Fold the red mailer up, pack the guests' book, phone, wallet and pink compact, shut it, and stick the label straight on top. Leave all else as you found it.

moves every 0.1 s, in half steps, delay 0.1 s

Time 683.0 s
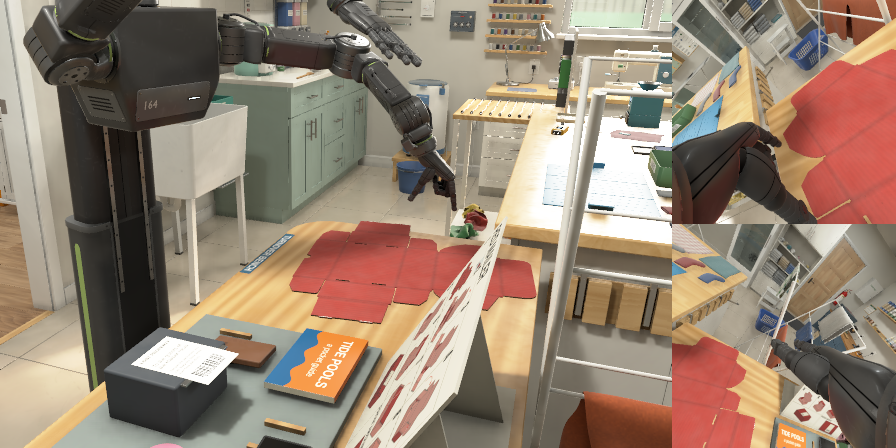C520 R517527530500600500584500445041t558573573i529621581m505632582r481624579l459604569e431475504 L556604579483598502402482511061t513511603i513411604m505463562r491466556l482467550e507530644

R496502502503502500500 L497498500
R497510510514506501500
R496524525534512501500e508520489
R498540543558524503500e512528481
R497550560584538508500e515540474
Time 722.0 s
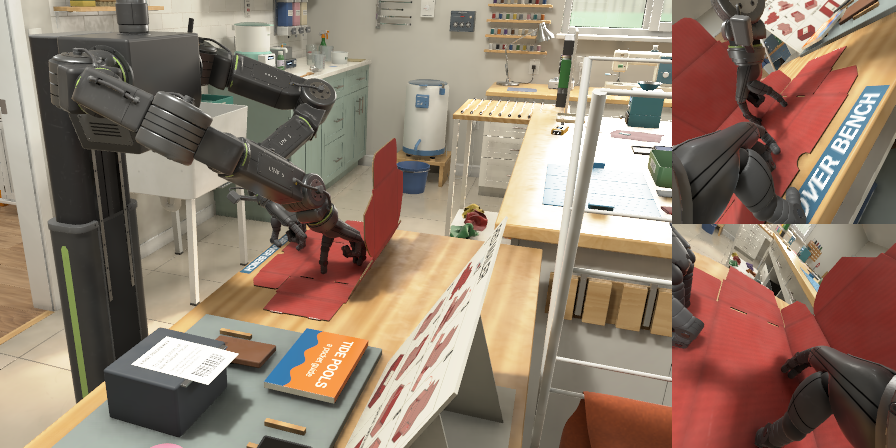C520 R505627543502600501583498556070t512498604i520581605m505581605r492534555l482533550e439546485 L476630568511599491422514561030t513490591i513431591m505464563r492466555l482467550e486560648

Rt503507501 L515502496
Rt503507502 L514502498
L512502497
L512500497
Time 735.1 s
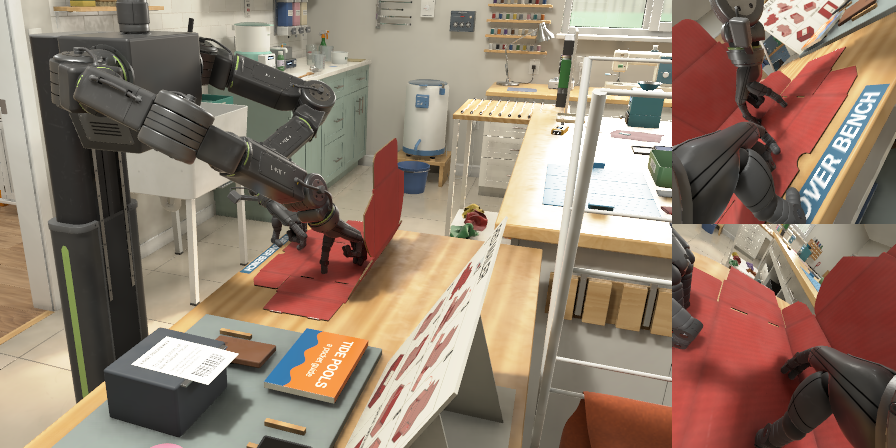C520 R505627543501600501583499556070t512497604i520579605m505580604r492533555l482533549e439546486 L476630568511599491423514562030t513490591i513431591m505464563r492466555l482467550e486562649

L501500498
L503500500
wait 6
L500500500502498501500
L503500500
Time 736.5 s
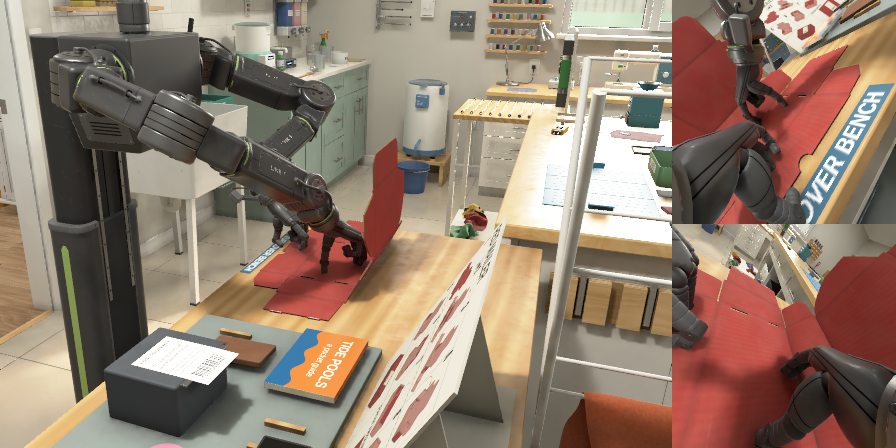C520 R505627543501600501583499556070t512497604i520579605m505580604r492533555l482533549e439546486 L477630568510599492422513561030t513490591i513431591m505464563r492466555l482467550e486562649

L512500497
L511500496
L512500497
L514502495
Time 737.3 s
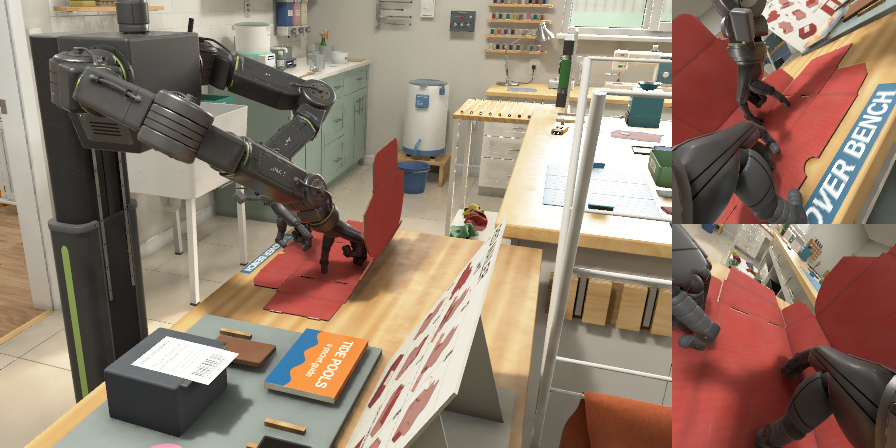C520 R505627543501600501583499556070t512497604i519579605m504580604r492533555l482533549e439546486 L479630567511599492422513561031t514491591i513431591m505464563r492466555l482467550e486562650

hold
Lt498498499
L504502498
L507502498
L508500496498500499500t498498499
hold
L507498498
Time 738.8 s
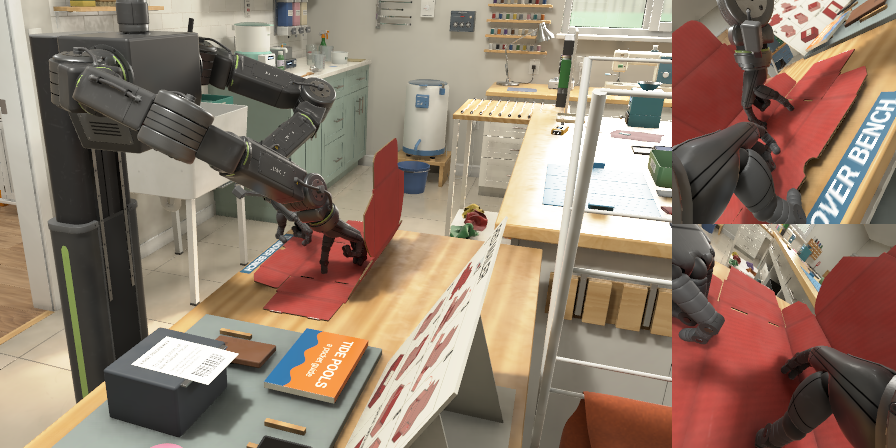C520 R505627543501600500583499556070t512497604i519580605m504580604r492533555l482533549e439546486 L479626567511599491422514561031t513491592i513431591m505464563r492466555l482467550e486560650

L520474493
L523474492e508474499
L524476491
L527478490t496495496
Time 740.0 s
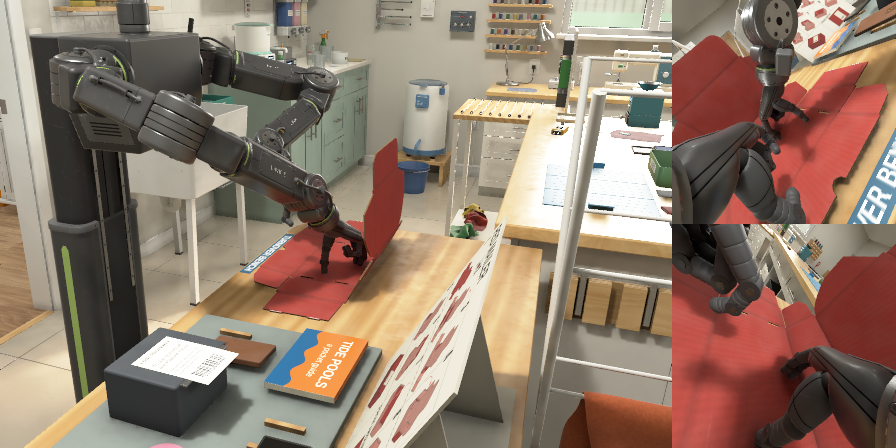C520 R505627543501600501583499556070t512497604i520579605m505580604r492533555l482533549e439546486 L481617568511599491422515561030t513490591i513431591m505464563r492466555l482467550e488553652

L479562539498500496500e481540528
L485552531497500498500e483532522
L491532518498500499500
hold
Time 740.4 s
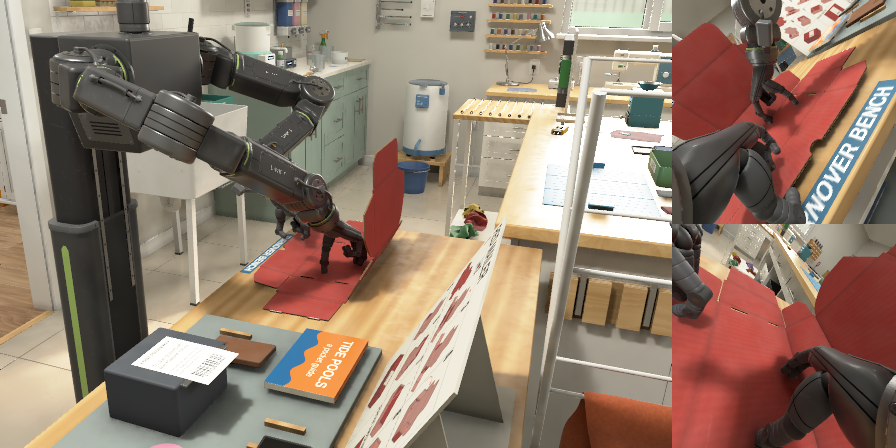C520 R505627543501600501583499556070t512497604i520579605m505580604r492533555l482533549e439546486 L478628574514598489423518561030t513490591i513431591m505464563r492466555l482467550e484560657

hold
hold
L508506509503500502500
L516510519504500505500
L520512520
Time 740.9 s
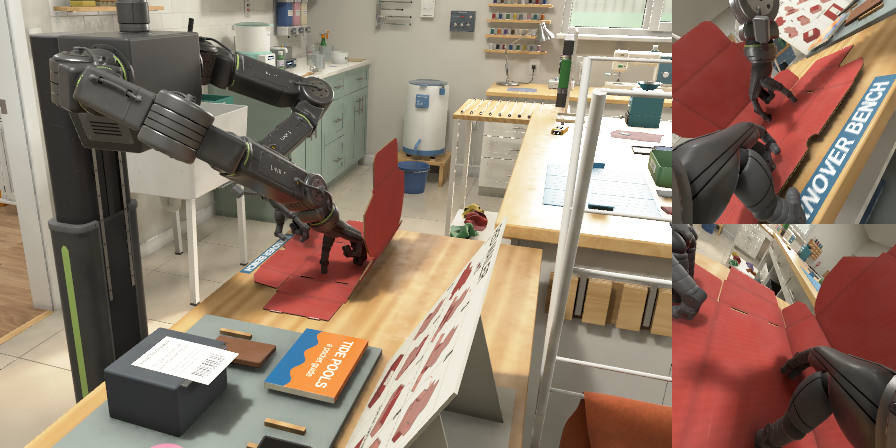C520 R505627543501600501583499556070t512497604i520579605m505580604r492533555l482533549e439546486 L478628575513599490423517561030t513490591i513431591m505464563r492466555l482467550e484560658

L519510514502500504500
hold
L506504502
L503502500
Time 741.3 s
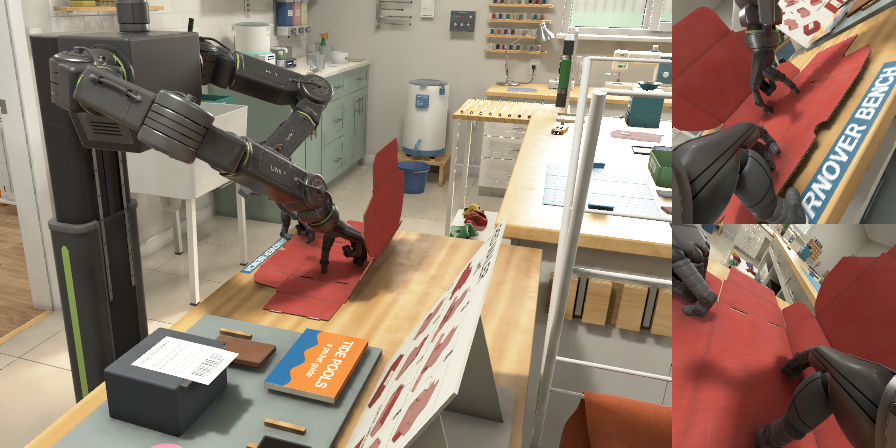C520 R505627543501600501583499556070t512497604i519579605m505580604r492533555l482533549e439546486 L480630578511599491422514561030t513490591i513431591m505464563r492466555l482467550e484559660

hold
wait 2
L505500496
L508500496
L511502496
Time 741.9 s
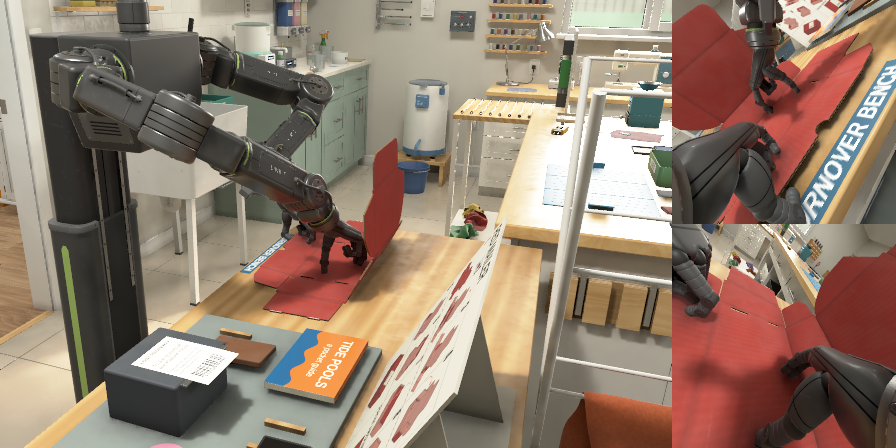C520 R505627543501600501583499556070t512497604i519579605m505580604r492533555l482533549e439546486 L481630578511599491422514561030t513490591i513431591m505464563r492466555l482467550e484559660

L511502496
L512502497
L514500495
L514502495
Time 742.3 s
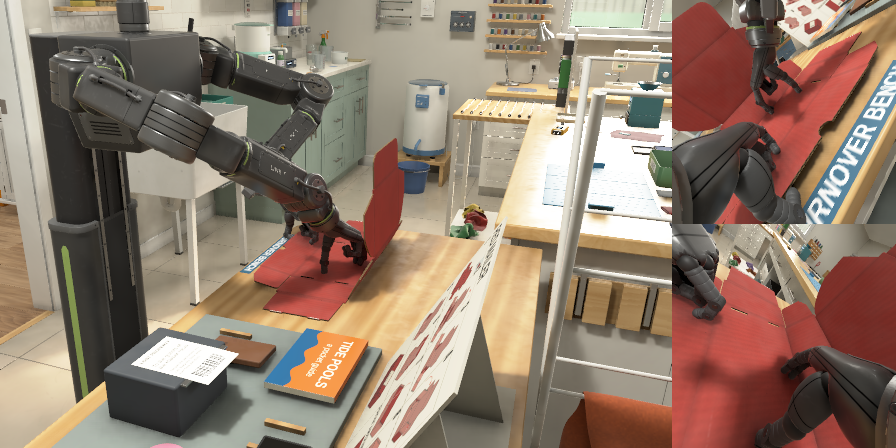C520 R505627543501600501583499556070t512497604i519579605m505580604r492533555l482533549e439546486 L483630577511599491422514561030t513490591i513431591m505464563r492466555l482467550e484559660

L511502496
L511500496
L511500496
Lt499500500
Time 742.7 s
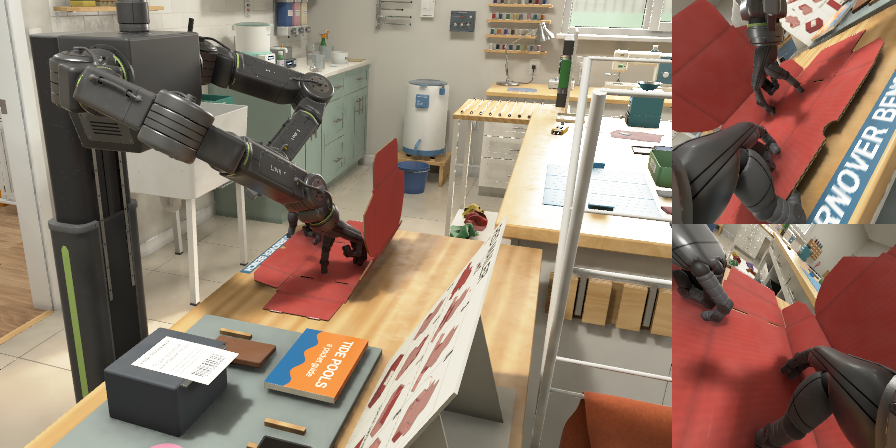C520 R505627543501600501583499556070t512497604i519579605m505580604r492533555l482533549e439546486 L485630576511599491422514561030t513490591i513431591m505464563r492466555l482467550e484558660

hold
hold
L506488499498500496500
L512472501496500495500e503482510
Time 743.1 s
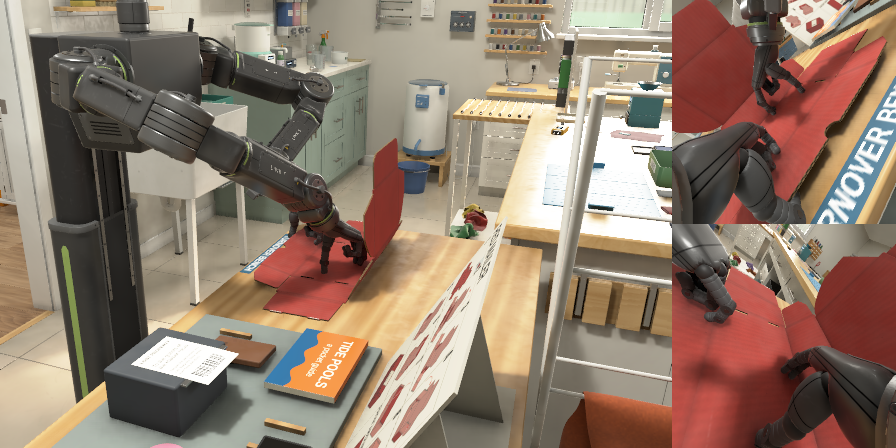C520 R505627543501600501583499556070t512497604i519579605m505580604r492533555l482533549e439546486 L485630576511599491422514561030t513490591i513431591m505464563r492466555l482467550e484558660

L521458498496502495500e506468512
L530452493498504499500
L542454487500508500500
L552458481503510502500t498498499
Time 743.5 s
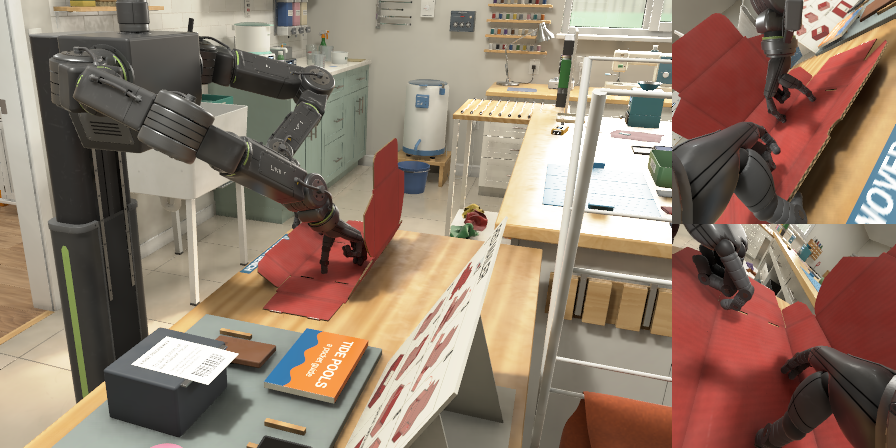C520 R505627543501600501583499556070t512497604i519579605m505580604r492533555l482533549e439546486 L490622575513598489424518563032t514492592i513431591m505464563r492466555l482467550e485552662

L560470477505514506500t498497499
L564484475508516509500t497497499e516448479
L566498475509516512500t497497499
L565510473512514514500t497497499
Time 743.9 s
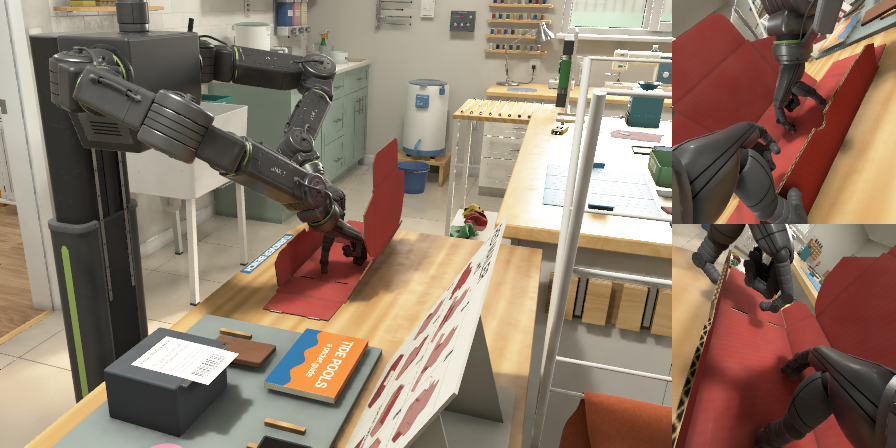C520 R505627543501600500583499556070t512497604i519580605m504580604r492533555l482533549e439546486 L498618572509599491429513569031t514491591i513431591m505464563r492466555l482467550e487546660

L557516477513512512500
L545518483513510512500t496497499
L528512489
Lt497498499
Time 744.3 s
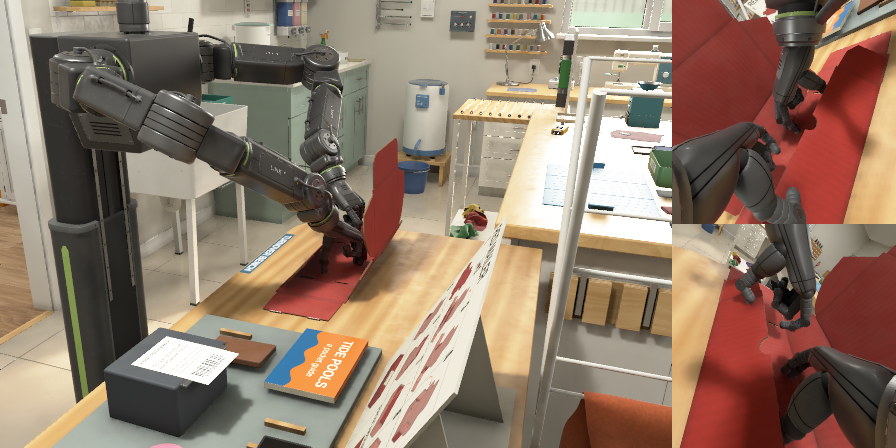C520 R505627543501600501583499556070t512497604i519579605m505580604r492533555l482533549e439546486 L507621569500600499433501574030t513490591i513431591m505464563r492466555l482467550e490539652

hold
hold
hold
L486486512494506495500
L467466528488512489500
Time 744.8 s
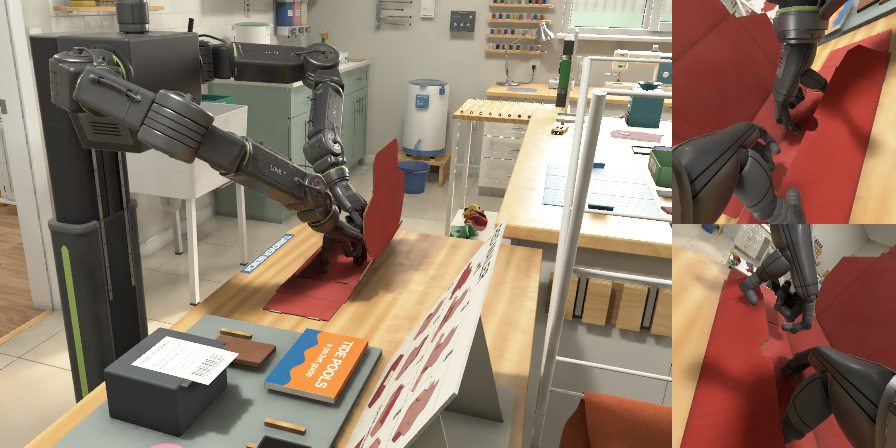C520 R505627543501600501583499556070t512497604i519579605m504580604r492533555l482533549e439546486 L507620569500600499433501575030t513490591i513431591m505464563r492466555l482467550e490539652

L457448551487520490500e477476588
L465440567492524494500
L495444581496526499500e461446593
L524458588499526502500t501501500e455456591
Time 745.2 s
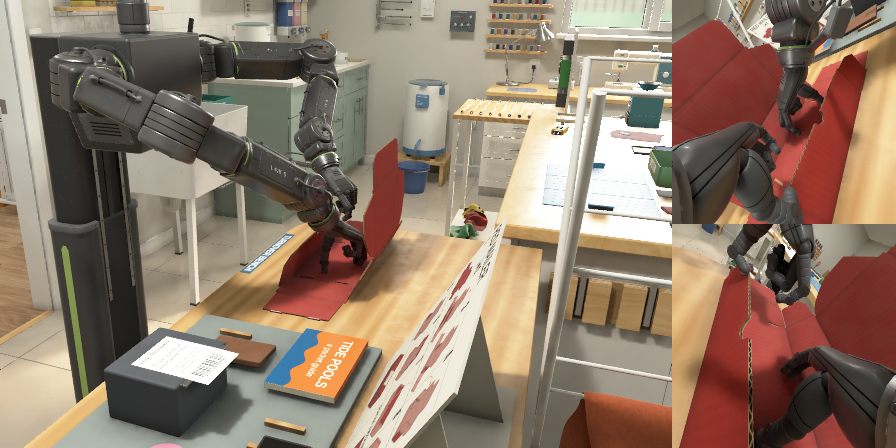C520 R505627543501600501583499556070t512497604i519579605m505580604r492533555l482533549e439546486 L501611578506600493443509582028t510488590i513431591m505464563r492466555l482467550e484533669

L555482591499524502500t502502501e456472579
L568502586497522500500e469476549
L565510571496520499500e484470518
L557510555497514498500e496464499
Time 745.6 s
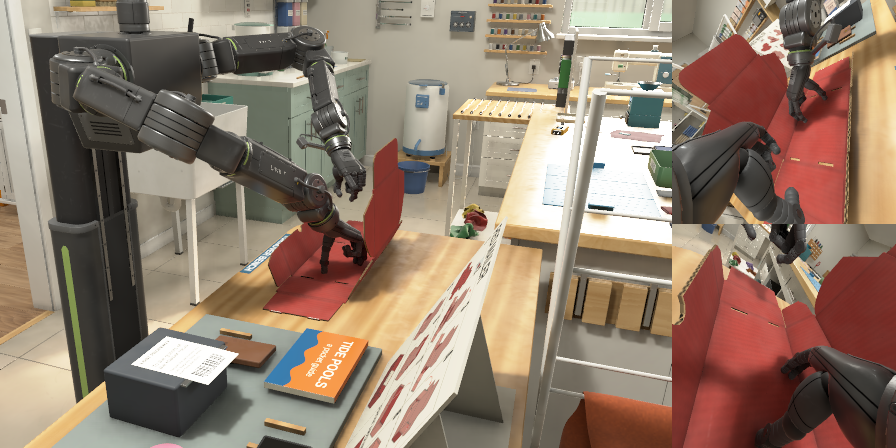C520 R505627543501600501583499556070t512497604i519579605m505580604r492533555l482533549e439546486 L510608594504599491456510589029t512489591i513431591m505464563r492466555l482467550e478528679

L551508545498510499500e494490508
L551510545498510499500e485534526
Re499520504 L561516558498516499500e474580545
L565524566497520498500e474588538
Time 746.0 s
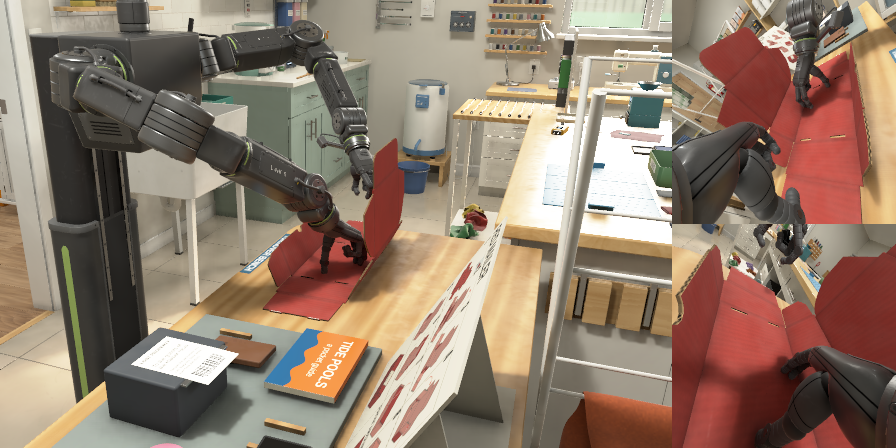C520 R505627543501600501583499556070t512497604i520579605m505580604r492533555l482533549e439546486 L518610602504599489462512592030t512490591i513431591m505464563r492466555l482467550e477528681

L552542554497516498500
L531562528497510498500
L513564502
L503554492500502500500
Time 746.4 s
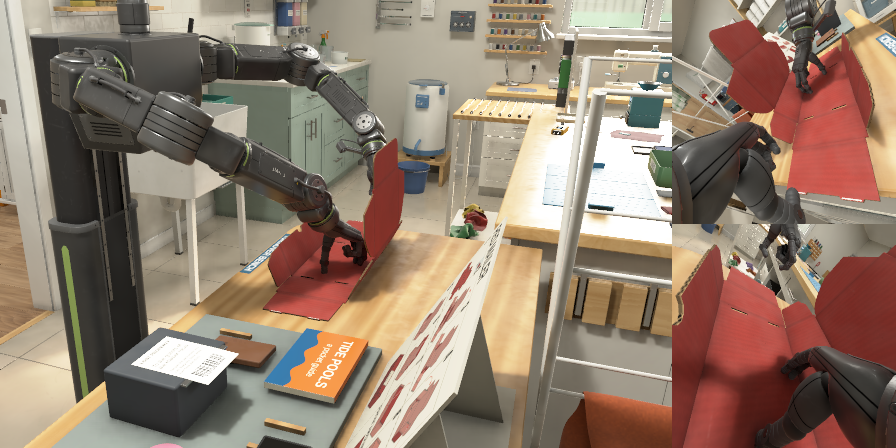C520 R505627543501600501583499556070t512497604i519579605m504580604r492533555l482533549e439546486 L528618611504599486471514595030t512490591i513431591m505464563r492466555l482467550e475544684

L500532493
hold
hold
hold
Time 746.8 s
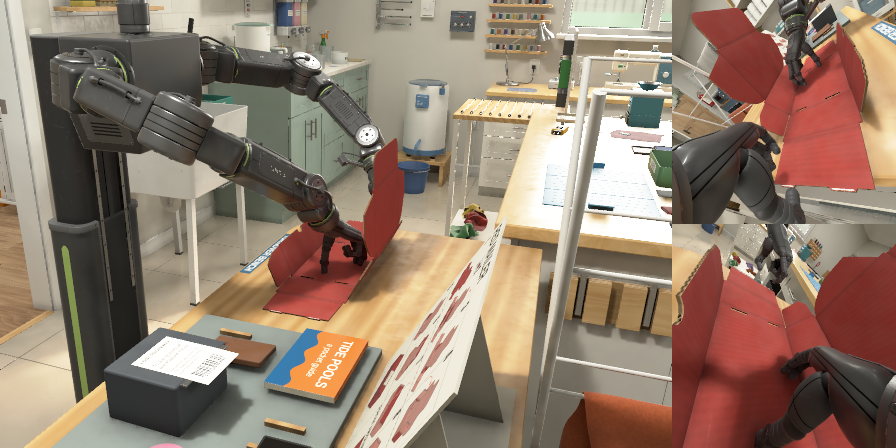C520 R505627543501600501583499556070t512497604i519579605m504580604r492533555l482533549e439546486 L528623611504599486472514595030t512490591i513431591m505464563r492466555l482467550e475547683

L498524493
L493544490501500498500
L494540491
L498522493
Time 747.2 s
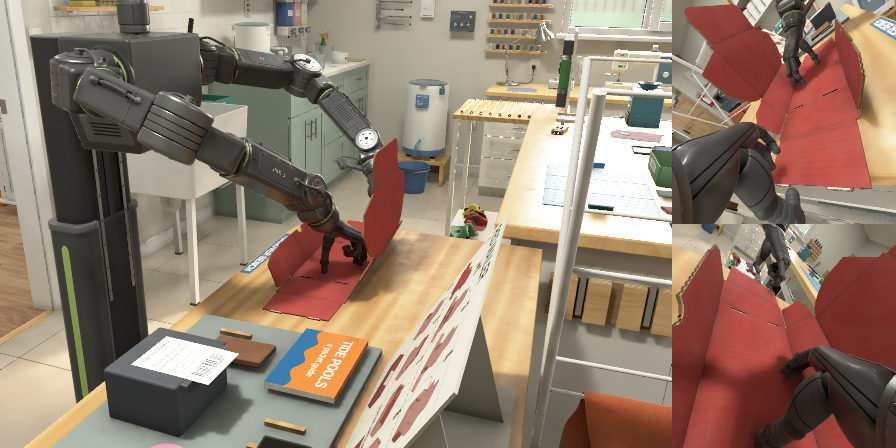C520 R505627543501600501583499556070t512497604i519579605m504580604r492533555l482533549e439546486 L527627610504599486472514595030t512490591i513431591m505464563r492466555l482467550e476549682

L500506497
hold
hold
L501504498
L501508498
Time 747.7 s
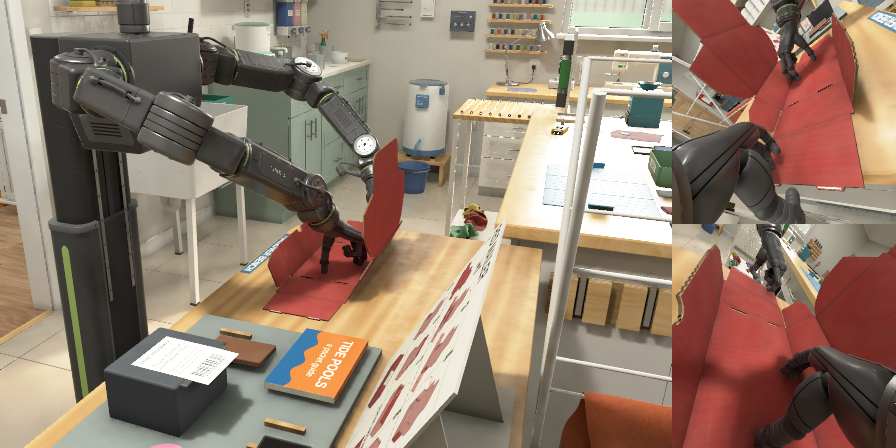C520 R505627543501600501583499556070t512497604i519579605m504580604r492533555l482533549e439546486 L527629609504599487472514595030t512490591i513431591m505464563r492466555l482467550e476550681

L500512497
L501510496
L500508493
L499504492
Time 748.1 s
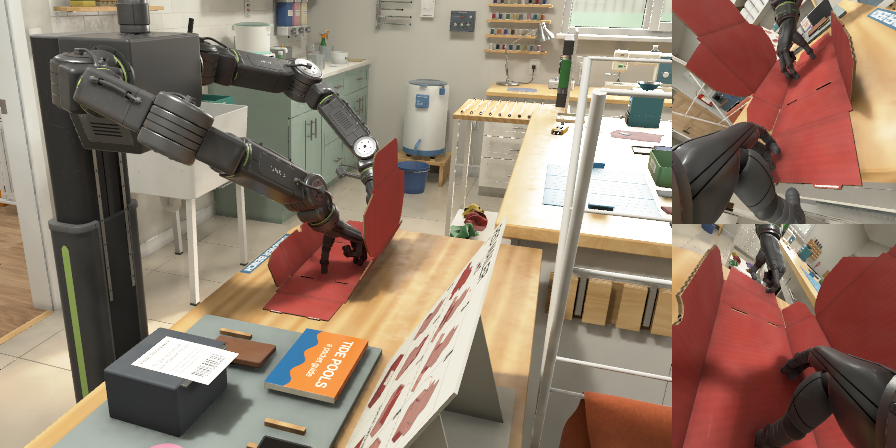C520 R505627543501600501583499556070t512497604i519579605m504580604r492533555l482533549e439546486 L527631609504599487472514595030t512490591i513431591m505464563r492466555l482467550e476551680

L497502488
L497500488
L497500488
L497500488
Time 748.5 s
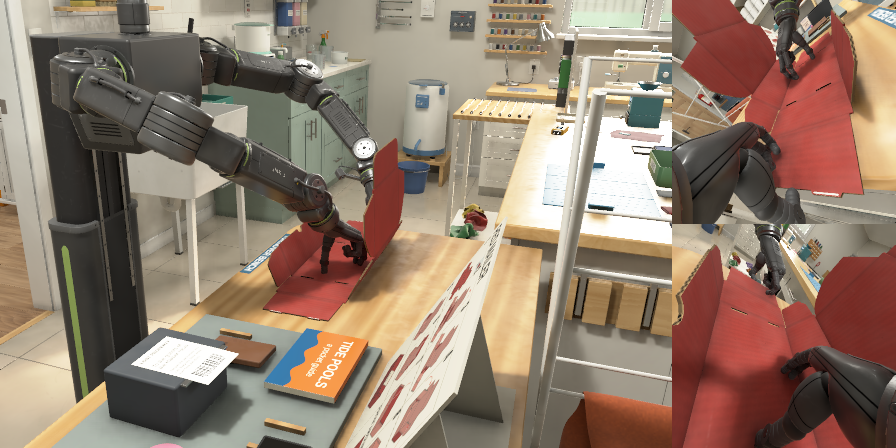C520 R505627543501600501583499556070t512497604i519579605m504580604r492533555l482533549e439546486 L526631608504599487472514595030t512490591i513431591m505464563r492466555l482467550e476551680

L496502485
L501500498
hold
Lt503498499
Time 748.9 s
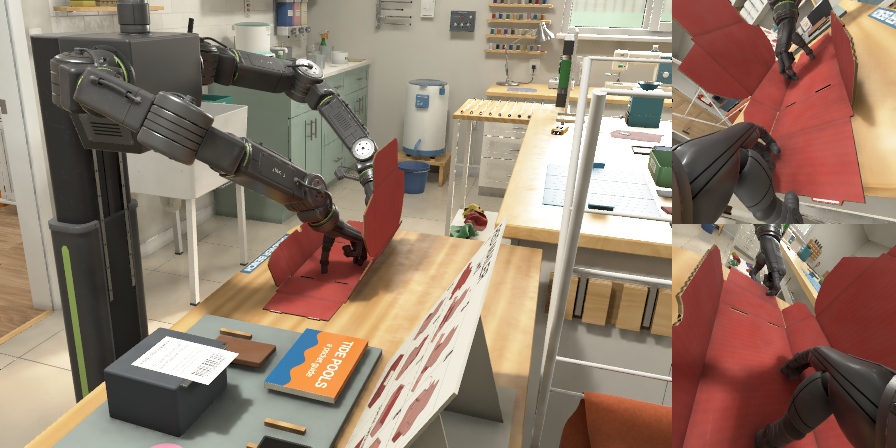C520 R505627543501600501583499556070t512496604i519579605m504579604r492533555l482533549e439546486 L526631607504599487472514595031t511491591i513431591m505464563r492466555l482467550e477551680

hold
Lt502499499
Lt503499499
L501502496
L499502494t503499499
L499502492
L499500492500500503500
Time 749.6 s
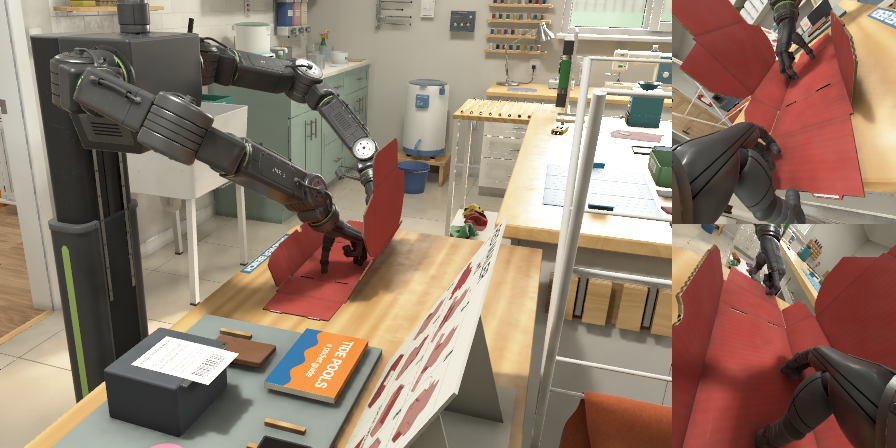C520 R505627543501600501583499556070t512496604i519579605m504579604r492533555l482533549e439546485 L526631608505599487472514595030t513490591i513431591m505464563r492466555l482467550e476551680

L499498492
hold
L499496492
L499492492500498500500
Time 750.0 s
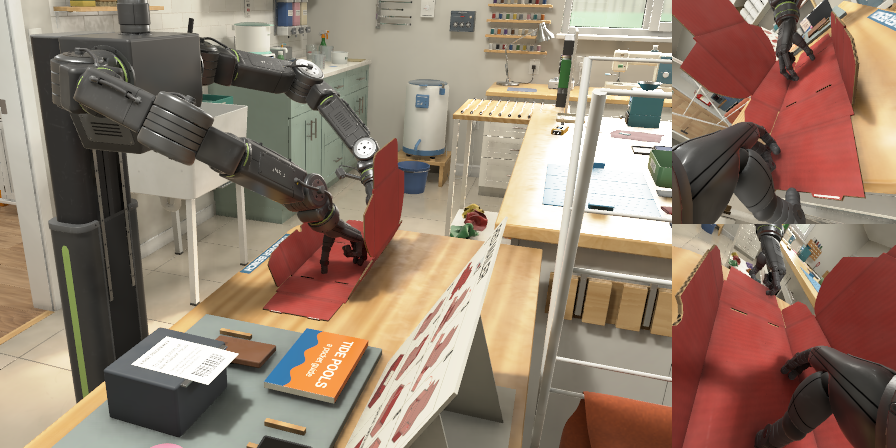C520 R505627543501600501583499556070t512496604i519579605m504579604r492533555l482533549e439546485 L526631607503599487472514595030t512490591i513431591m505464563r492466555l482467550e477551680

L499490492
L499486492
L499484492
L498480489
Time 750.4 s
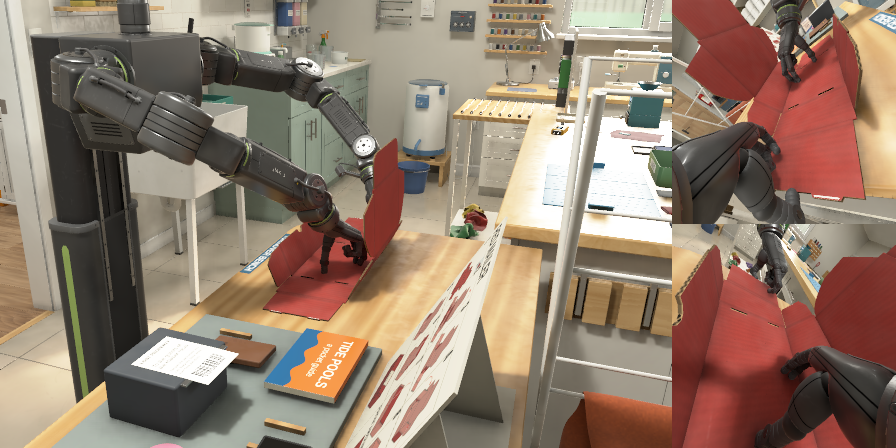C520 R505627543501600501583499556070t512496604i519579605m504579604r492533555l482533549e439546485 L526629607504599486472514595030t512490591i513431591m505464563r492466555l482467550e477550680

L497478488t504499499
L496474485
L496476482
L496476482
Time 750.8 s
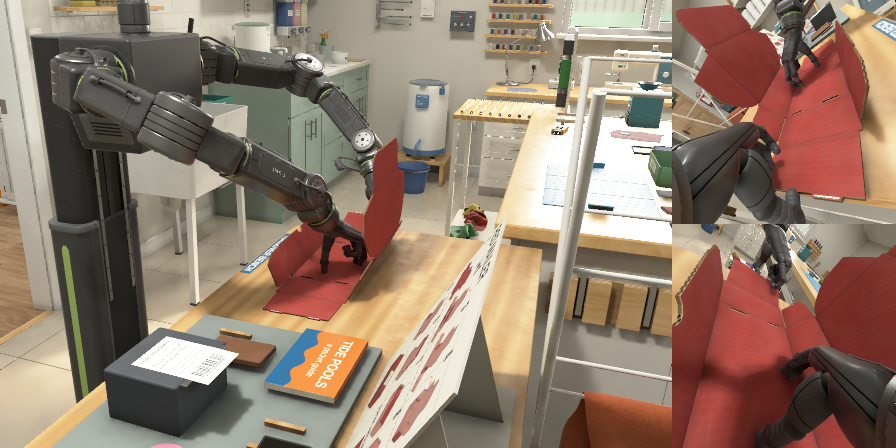C520 R505627543501600501583499556070t512496604i519579605m504579604r492533555l482533549e439546485 L526624606504599487472514595030t512490591i513431591m505464563r492466555l482467550e477547681

L496478479
L494478478t504498499
L492480477
L494482475
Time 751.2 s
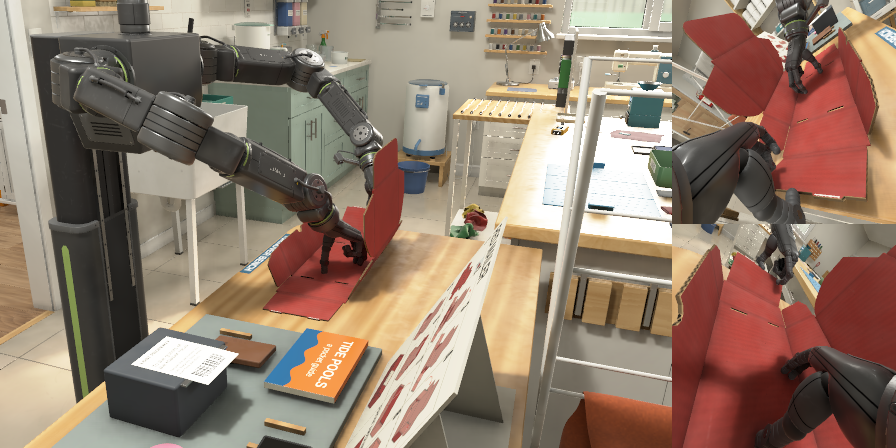C520 R505627543501600501583499556070t512496604i519579605m504579604r492533555l482533549e439546485 L525619604504599487472514595030t513490591i513431591m505464563r492466555l482467550e477543681

L492484474e507480490
L493486472e512478487
L491486478
L485478506500496500500
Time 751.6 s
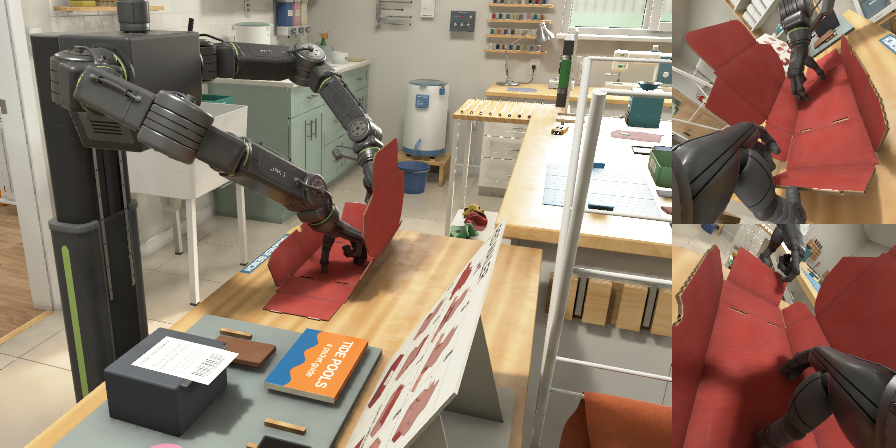C520 R505627543501600501583499556070t512496604i519579605m504580604r492533555l482533549e439546485 L523616600504599487472514595028t515488590i513431591m505464563r492466555l482467550e479539679

L477466540500490500500t502501500
L457470565500484500500t501501500e449472569
L439482572500480500500t498501500e433488580
R494530498 L426492572500478503500t497501500e418506586
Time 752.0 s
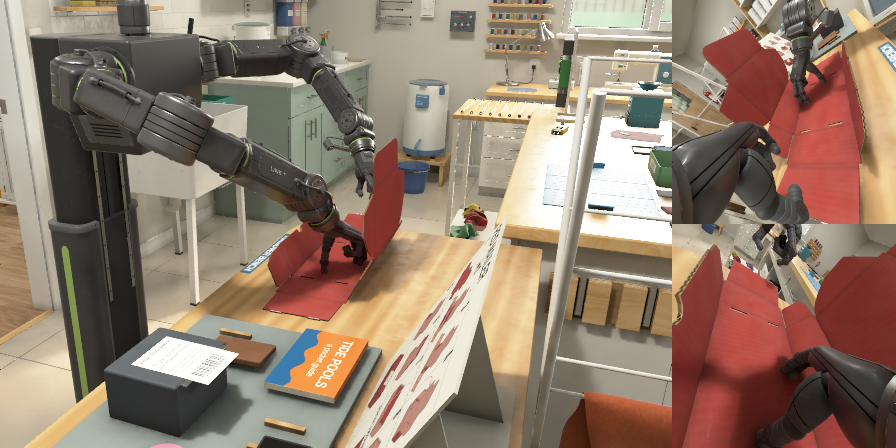C520 R505627543501600501583499556070t512497604i520579605m505580604r492533555l482533549e439546485 L518611607505599487465514593029t516489590i513431591m505464563r492466555l482467550e474535685

Re501518506 L423494570500476503500e404524586
R494532498 L423494570500476503500e395526581
L427494568500478500500
L451498546500486500500
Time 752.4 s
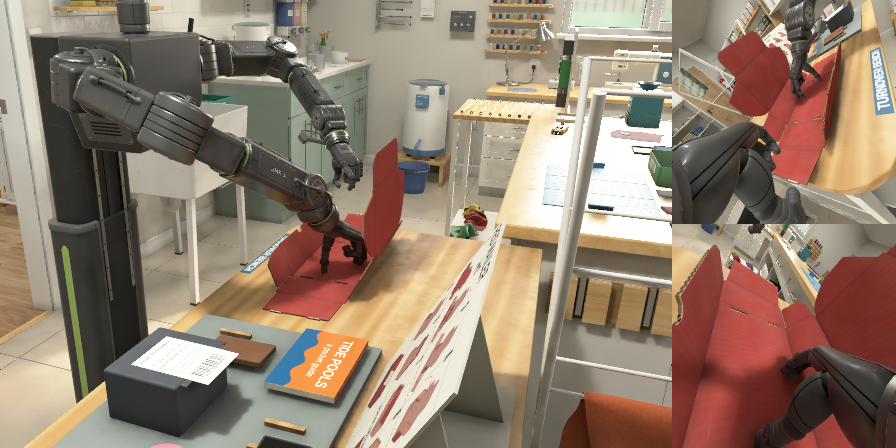C520 R505627543501600501583499556070t512496604i519579605m504580604r492533555l482533549e439546486 L504610621506599488452514587029t513490591i513431591m505464563r492466555l482467550e458538701

L477500520
R495532496 L495502504502498501500
hold
hold
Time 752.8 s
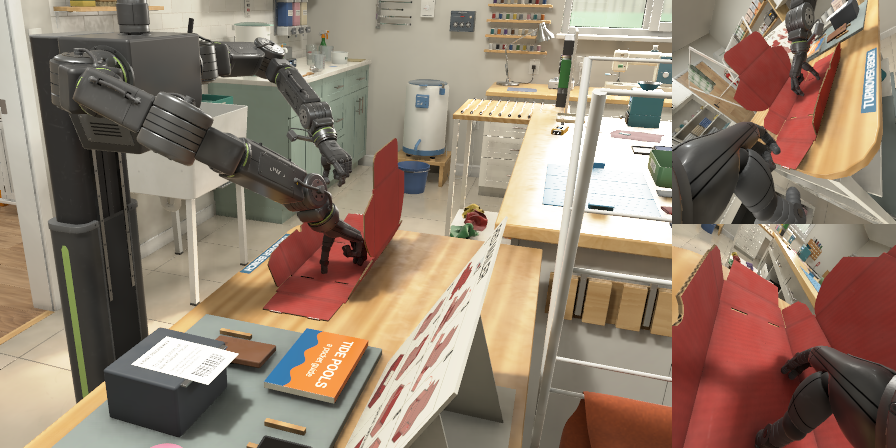C520 R505627543501600501583499556070t512496604i519579605m504580604r492533555l482533549e439546486 L500610625508599488448514584029t513490591i513431591m505464563r492466555l482467550e448539706

hold
hold
hold
L502502497
hold
hold
L502502497
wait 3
Lt503499501i500498501m500500501
Lt523487504i500485504m500500512r500501504l500500501
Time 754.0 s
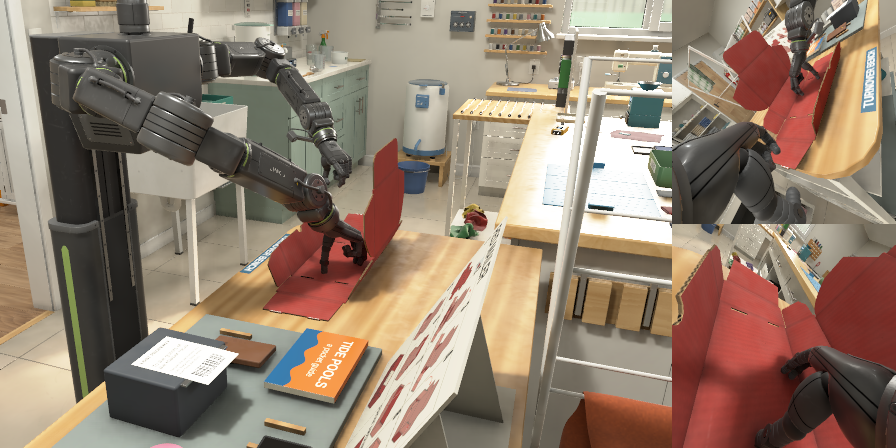C520 R505627543501600501583499556070t512496604i519579605m504580604r492533555l482533549e439546486 L500610625507599488448514584029t513490591i513431591m505464563r492466555l482467550e448539706

Lt540469498i504466501m498476538r499492529l500500512
Lt541453485i507458492m498432536r495457545l494481534
Lt520445473i507471490m499415510r494420525l486445529
Lt495452473i506485491m501438487r495427499l482434507
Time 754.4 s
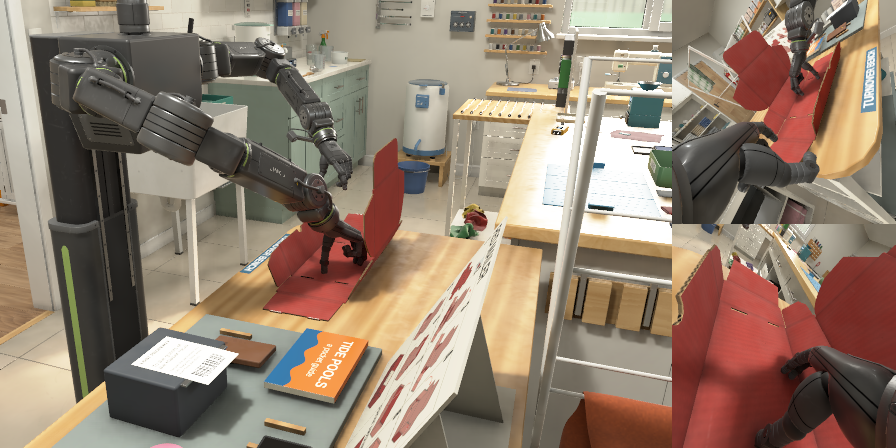C520 R505627543501600501583499556070t512496604i519579605m504580604r492533555l482533549e439546486 L500610625507599488448514584032t554462590i516397593m503438603r490457588l482466568e448539706

Lt487470481i504494495m501474485l490452487
Lt490488492i502498499m500494495r500489492l497481488
Lt496501504i501506506m500521512r501505504l500496497
Lt494509511i502512510m500567510r503541514l502516510
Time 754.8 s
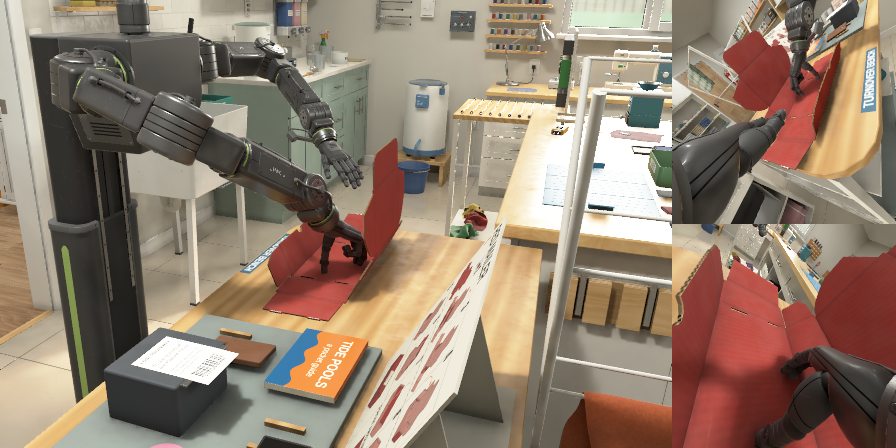C520 R505627543501600501583499556070t512496604i519579605m504580604r492533555l482533549e439546486 L500610625507599488448514584023t551415562i522382584m503376590r485385588l466400574e448539706

Lt487514515i502520514m501585476r505577494l510554509
Lt480514511i502516510m501561453r505571460l515567480
Lt484511506m501522459r502537449l511546461
Lt490506502i500506503m500503483l507515468
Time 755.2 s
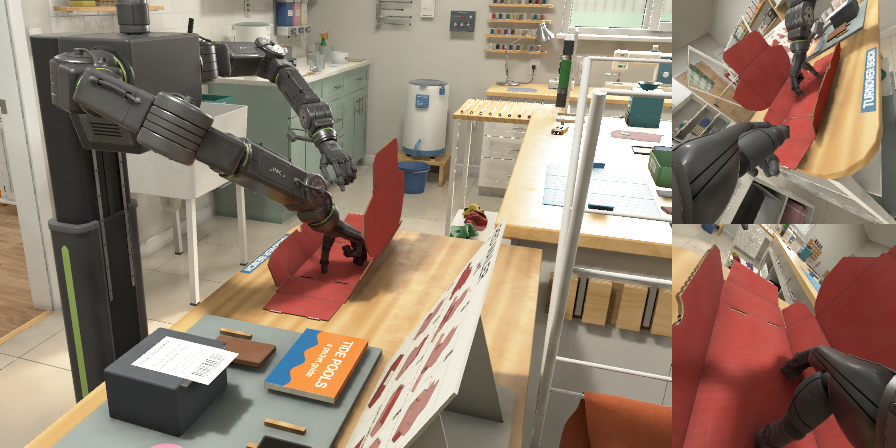C520 R505627543501600501583499556070t512496604i519579605m504580604r492533555l482533549e439546486 L500610625507599488448514584000t533430579i525402599m504466566r491468570l477465571e448539706

Lt496502500i499504502m500500494l502499487
Lt499502501m500499495l501499495
L485502486502492501500t500501500
L458502466502480501500
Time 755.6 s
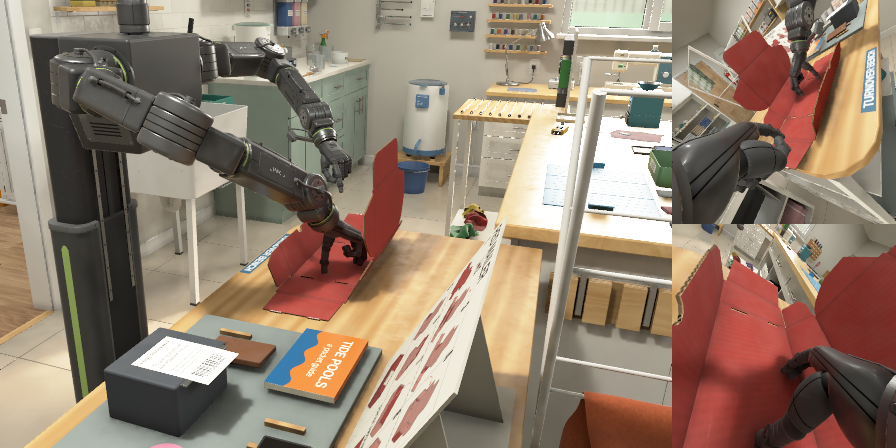C520 R505627543501600501583499556070t512496604i519579605m504580604r492533555l482533549e439546486 L500610625507599488448514584000t527433579i524407601m504467555r492468550l481468548e448539706

L436502445502470501500l500500499
L430518433500466500500
L435540429498466499500
L459574437497474498500
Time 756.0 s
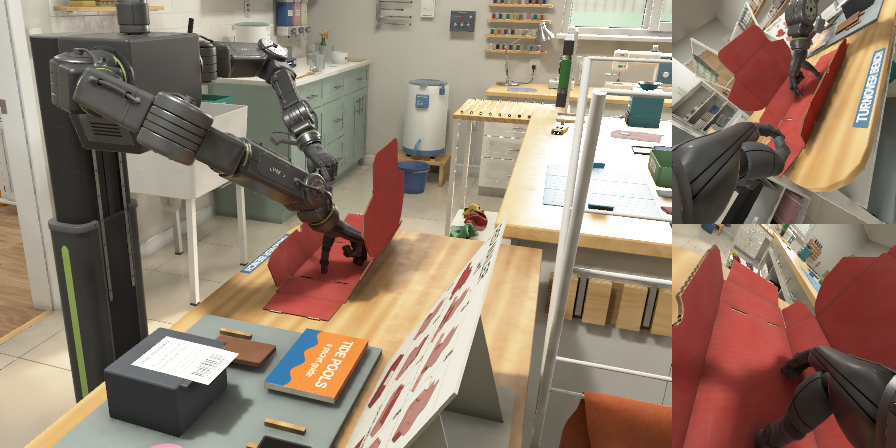C520 R505627543501600501583499556070t512497604i519579605m504580604r492533555l482533549e439546486 L488612616508599491434512574000t527434579i524407602m505466553r492468550l481468546e455542702

L484598451
L513576465497498500500
L534532478500506503500
L548496483503516502500
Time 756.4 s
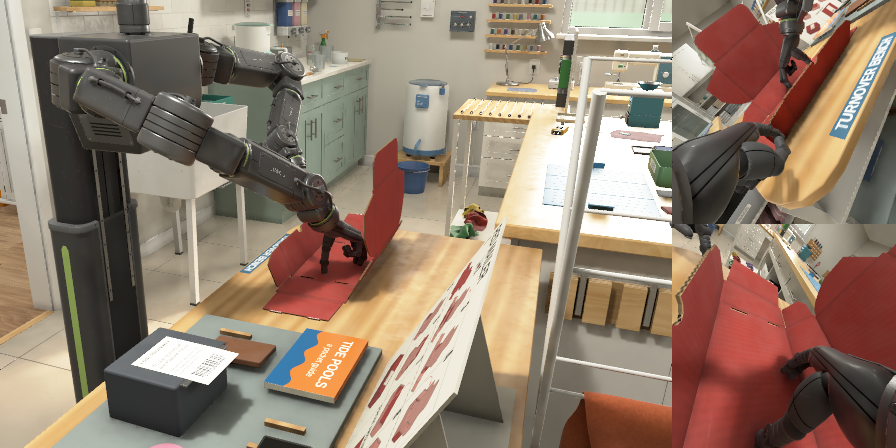C520 R505627543501600501583499556070t512496604i519579605m505580604r492533555l482533549e439546486 L485625608510599490428514568000t527434579i524407602m505466553r492468550l481468546e464549695

L554484485506524505500
L553482482506532505500
L552482477506536505500
L549484471506540505500i501499500e543454459
